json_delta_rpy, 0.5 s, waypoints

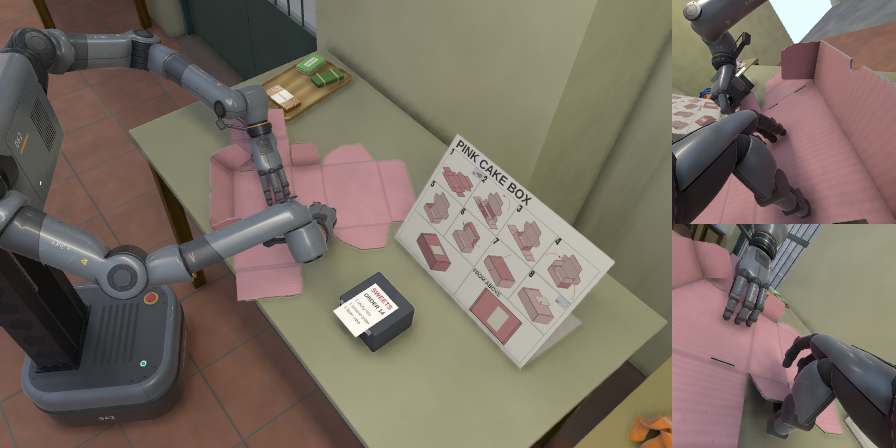R 702 -104 29, 9 25 -96, 31 91 26, 28, tips 18 16 108, 27 77 109, 6 44 75, -13 41 67. L 583 79 17, 4 -2 -100, -27 96 -3, 95, tips 17 9 122, 29 -102 124, 6 -103 125, -18 -103 121. Base. Camera 655 -959 1107, 7 63 -77, 99 -10 0

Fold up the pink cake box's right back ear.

{"right": {"position": {"x": -1.8, "y": 59.5, "z": 33.8}, "rotation": {"roll": 9.0, "pitch": -3.0, "yaw": 0.0}, "thumb": {"thumb_x": -0.5, "thumb_y": 0.0, "thumb_z": 0.0}, "index": {"index_x": 0.3, "index_y": -0.1, "index_z": -0.2}, "middle": {"middle_x": 0.0, "middle_y": 0.0, "middle_z": 0.1}, "ring": {"ring_x": 0.0, "ring_y": 0.0, "ring_z": 0.1}}, "left": {"position": {"x": -1.2, "y": 2.2, "z": -22.2}, "rotation": {"roll": 1.8, "pitch": 1.9, "yaw": 0.2}, "grip": 0.96, "thumb": {"thumb_x": 0.6, "thumb_y": -4.9, "thumb_z": 0.9}, "index": {"index_x": 0.1, "index_y": -0.8, "index_z": 0.0}, "middle": {"middle_x": 0.0, "middle_y": -2.8, "middle_z": 1.5}, "ring": {"ring_x": -0.3, "ring_y": 0.2, "ring_z": 0.0}}}
